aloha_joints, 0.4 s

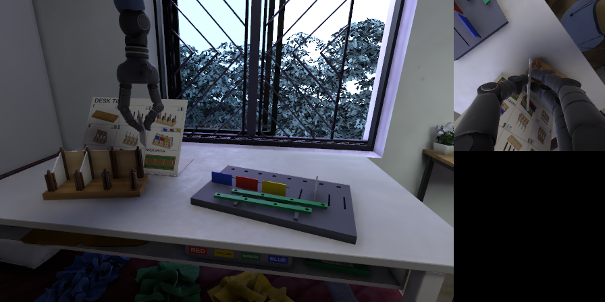R joints 111 34 -116 112 -70 13 22, 704 -149 224, -3 1 -100, -80 59 3, 0, tips 0 -12 177, 15 11 178, -15 11 179. Torso joints 728. Base. Camera 147 -626 367, 89 34 -31, 36 -93 1
[1.946, 0.588, -2.029, 1.952, -1.228, 0.227, 0.391, 0.00, 0.000, -0.012, 0.177, 0.015, 0.011, 0.178, -0.015, 0.011, 0.179, 0.728, 0.000, 0.000, 0.000]

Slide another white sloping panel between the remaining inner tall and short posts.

[1.899, 0.494, -1.955, 1.962, -1.233, 0.211, 0.809, 0.00, 0.000, -0.008, 0.175, 0.015, 0.008, 0.177, -0.015, 0.006, 0.176, 0.728, 0.000, 0.000, 0.000]
